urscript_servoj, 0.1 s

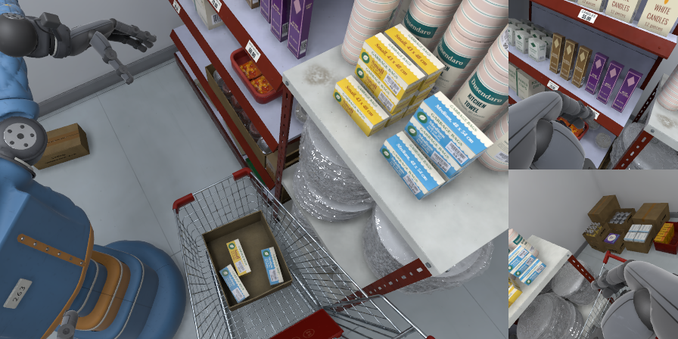R joints 111 29 -48 88 -92 89 -73, 508 -56 1445, 0 88 -48, 91 -19 -36, 96, tips 17 -13 122, 29 106 124, 6 107 125, -18 107 121. L joints 58 125 0 137 95 -94 141, 301 454 1351, 77 -4 -63, 5 -99 12, 96, tips 17 13 122, 29 -106 124, 6 -107 125, -18 -107 121. Torso joints 384. Camera 690 -6 1948, -13 41 -90, 97 26 -2
servoj([1.9374, 0.5028, -0.8381, 1.5302, -1.6006, 1.5454, -1.2704]) # right
rq_move(0) # right
set_thumb([0.017, -0.013, 0.122]) # right
set_index([0.029, 0.106, 0.124]) # right
set_middle([0.006, 0.107, 0.125]) # right
set_ring([-0.018, 0.107, 0.121]) # right
servoj([1.0063, 2.1864, -0.0082, 2.3903, 1.6517, -1.6359, 2.4651]) # left
rq_move(0) # left
set_thumb([0.017, 0.013, 0.122]) # left
set_index([0.029, -0.106, 0.124]) # left
set_middle([0.006, -0.107, 0.125]) # left
set_ring([-0.018, -0.107, 0.121]) # left
set_torso([0.384])

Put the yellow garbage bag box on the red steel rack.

servoj([1.9373, 0.5032, -0.8381, 1.5302, -1.5999, 1.5464, -1.2705]) # right
servoj([1.0057, 2.1865, -0.0074, 2.3911, 1.6531, -1.6365, 2.4662]) # left
